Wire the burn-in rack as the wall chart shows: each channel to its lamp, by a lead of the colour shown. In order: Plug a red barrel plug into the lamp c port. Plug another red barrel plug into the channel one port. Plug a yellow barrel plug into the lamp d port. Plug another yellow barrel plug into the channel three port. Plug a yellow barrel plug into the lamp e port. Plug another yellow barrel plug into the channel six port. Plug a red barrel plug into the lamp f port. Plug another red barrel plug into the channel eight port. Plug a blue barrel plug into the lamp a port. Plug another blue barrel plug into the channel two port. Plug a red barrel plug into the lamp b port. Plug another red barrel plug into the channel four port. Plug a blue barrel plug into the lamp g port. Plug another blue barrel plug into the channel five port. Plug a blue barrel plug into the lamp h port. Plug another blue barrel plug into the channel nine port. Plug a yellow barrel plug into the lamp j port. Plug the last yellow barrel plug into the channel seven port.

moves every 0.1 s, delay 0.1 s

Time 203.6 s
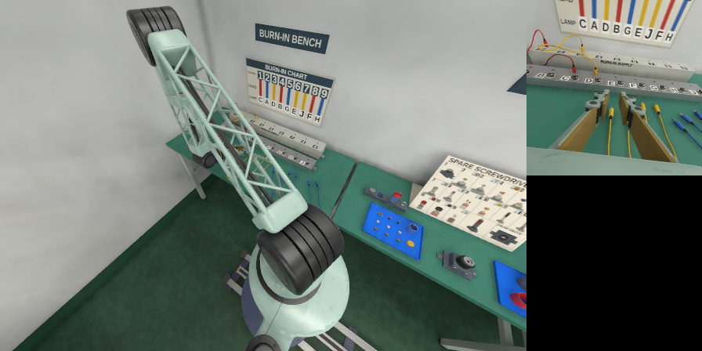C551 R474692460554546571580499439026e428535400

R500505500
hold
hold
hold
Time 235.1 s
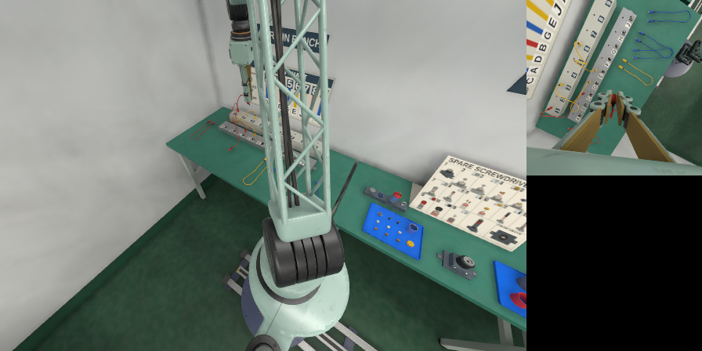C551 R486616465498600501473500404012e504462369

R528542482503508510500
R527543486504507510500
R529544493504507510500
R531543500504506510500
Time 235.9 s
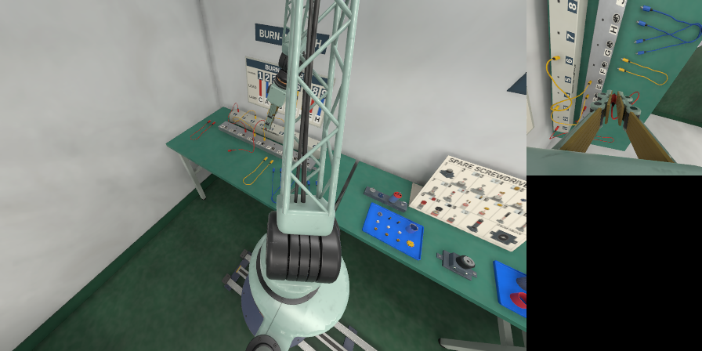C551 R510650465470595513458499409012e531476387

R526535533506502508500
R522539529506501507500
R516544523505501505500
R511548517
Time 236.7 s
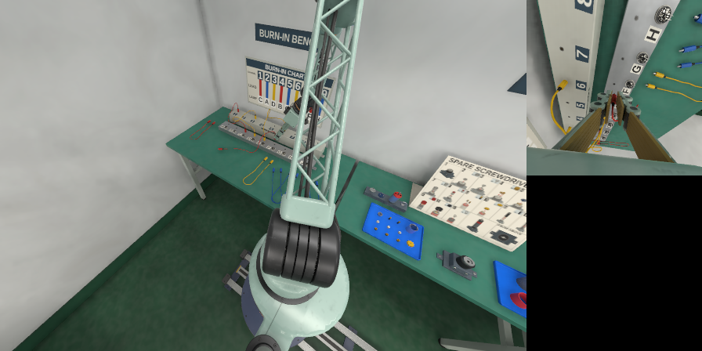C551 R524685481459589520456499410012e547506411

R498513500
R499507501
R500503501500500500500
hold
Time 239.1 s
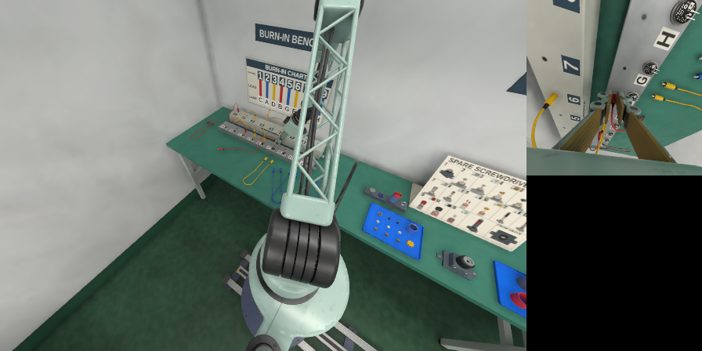C551 R524695482457587524455503411012e550514416

R500500500
R499499500
hold
R500499500
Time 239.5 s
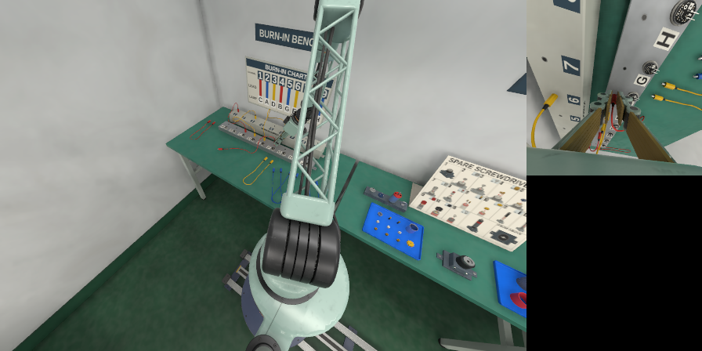C551 R524695482458588524455503411012e549513416

hold
R500499500500500500513
hold
hold
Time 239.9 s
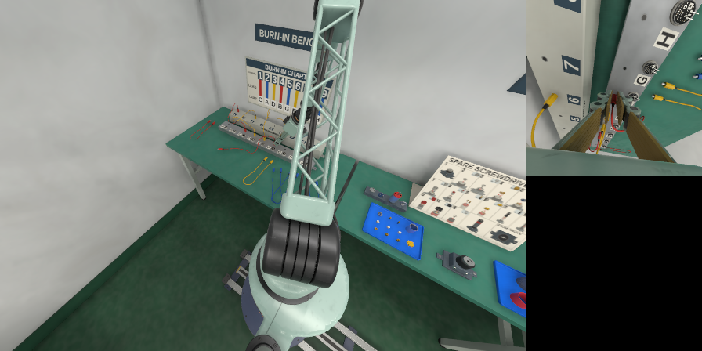C551 R524695482458588523455503411012e549513416

hold
hold
hold
R500498500
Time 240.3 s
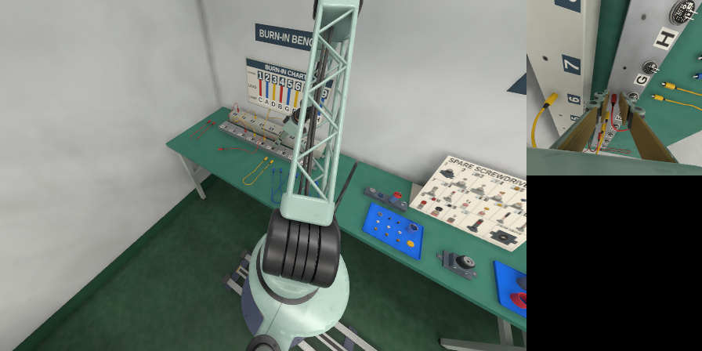C551 R524695482458588524455503411026e549513416

R502489499
R503477498
R505461496499501501500
R506451495498502502500
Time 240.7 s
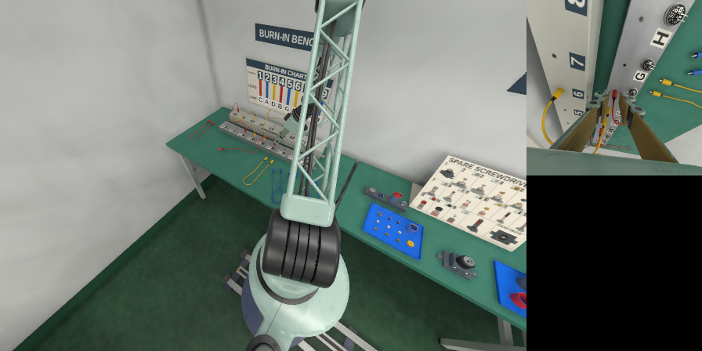C551 R525682480458587524454502411026e549505410

R506447495496506504500
R504450496493510506500
R500458497491512508500
R495465497490513509500
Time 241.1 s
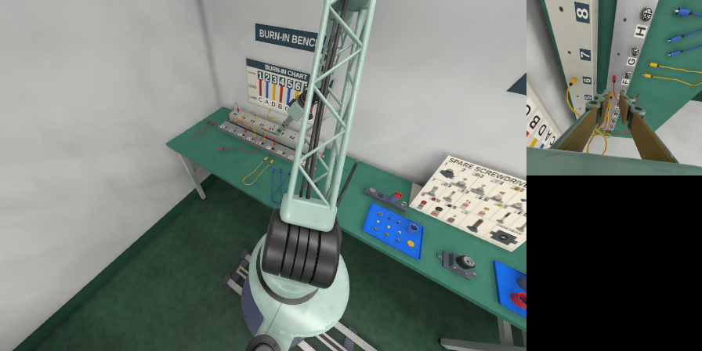C551 R527664479455586523442492419026e549491399

R488473499490514509500
R484480499490513509500
R481487500489513509500
R481492500489513509500
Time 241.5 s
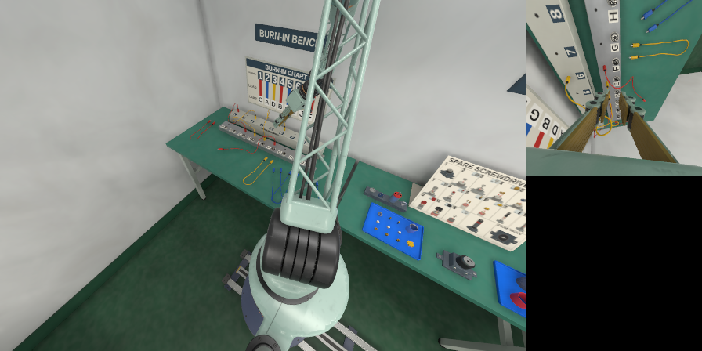C551 R519654478449583520428471438026e547486395

R479496500490513509500
R479498500490513509500
R478500500489513509500
R479501501489513509500
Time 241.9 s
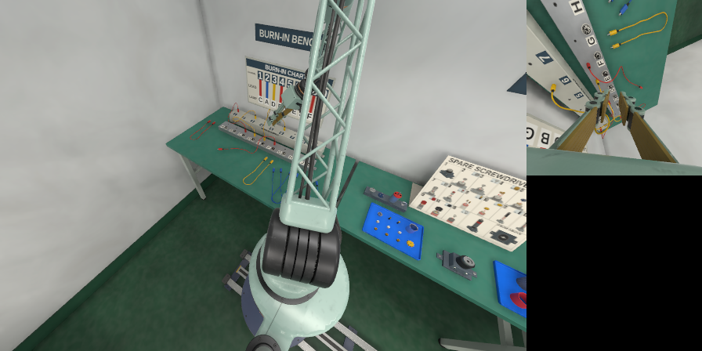C551 R511653478444580519422455457026e544488397

R479502501489513509500
R480503501489513508500
R479504500489512508500
R478504500488512508500
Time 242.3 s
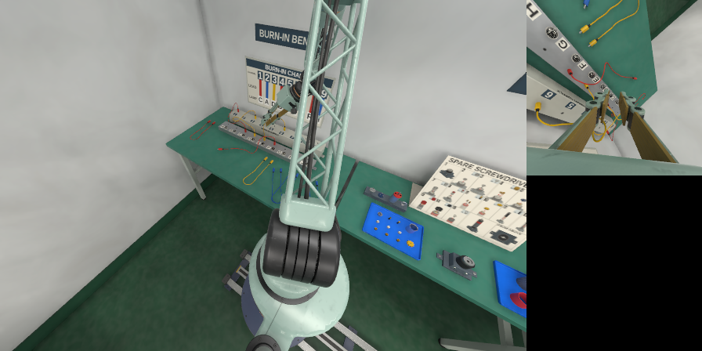C551 R502654478438577516422441482026e542491401

R479504501488512508500
R479503501488512508500
R479504500488512508500
R479505500487512507500
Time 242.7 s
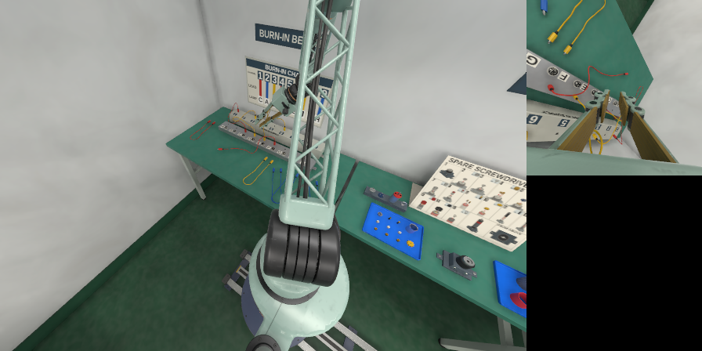C551 R491656479432572514429431512026e539495404

R479505500487511507500
R479505500487511507500
R480505500487511507500
R479505501487511507500
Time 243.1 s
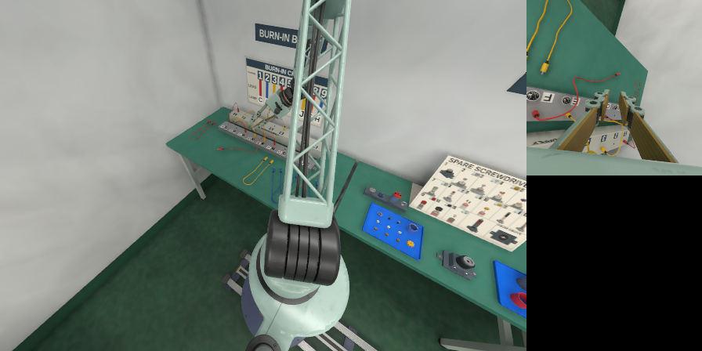C551 R483658479429569512438430535026e536499408

R479505501487511507500
R479506500486511507500
R479506500486511507500
R479506501486510507500
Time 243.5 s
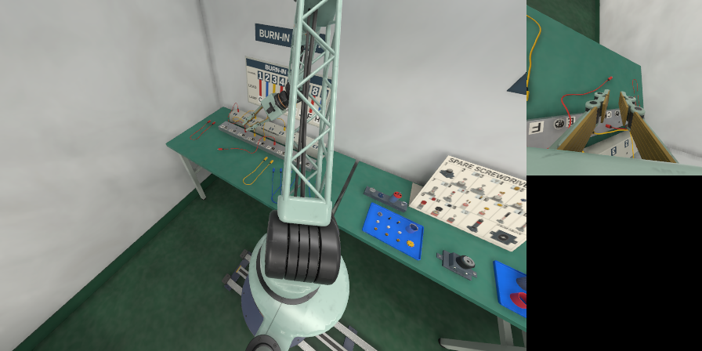C551 R474661479424564510452435559026e532504412

R479506501486510507500
R479507500486510506500
R479506500485510506500
R479505500485509506500
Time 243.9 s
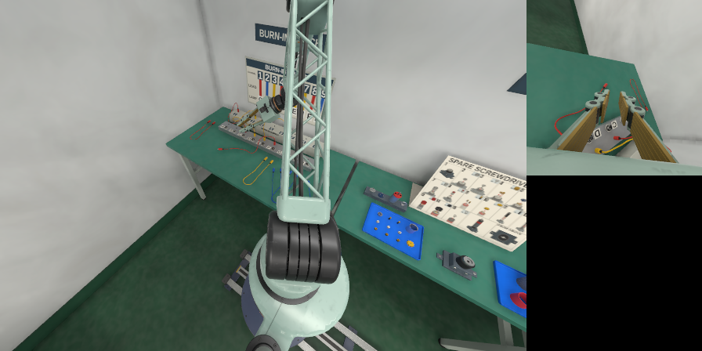C551 R465663479420560507468447579026e528509417

R479507500485509506500
R478507500485509506500
R478507500485509506500
R477508500485509506500
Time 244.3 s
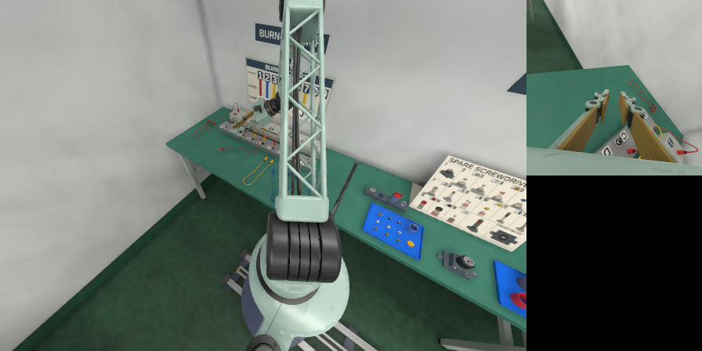C551 R455666479416555505483466592026e524516421

R474510500485509505500
R470512500484508505500
R464516500484508505500
R460522501486507505500
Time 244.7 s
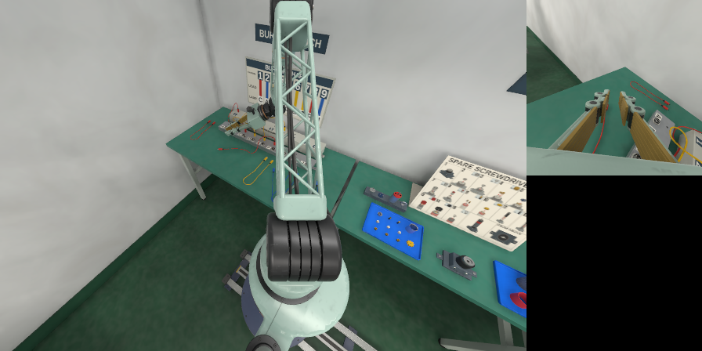C551 R442672479413550502496489599026e516524425

R464532500490505504500
R473540500495504502500
R485538500
R495530500500502501500
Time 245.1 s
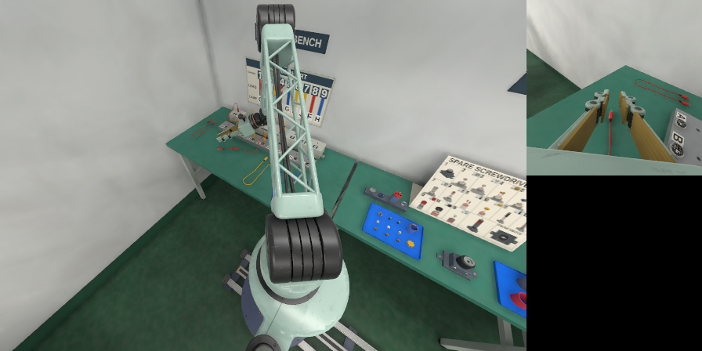C551 R429687479412547501501500600026e508539432

R501521500
R501513500
R501505500
R501502501501500499500
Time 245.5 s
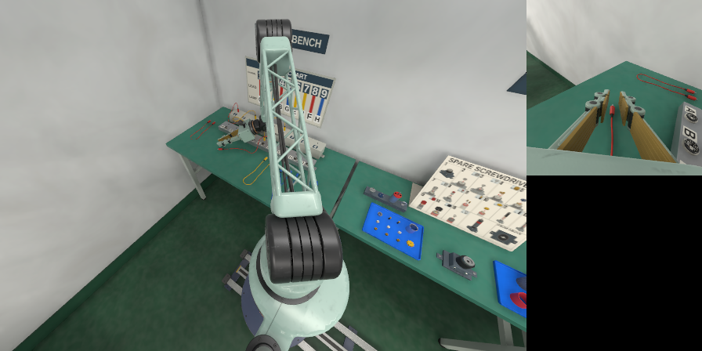C551 R429693479411546502502501600026e508545434

hold
hold
R500508500500499500500
R500516500500497500500
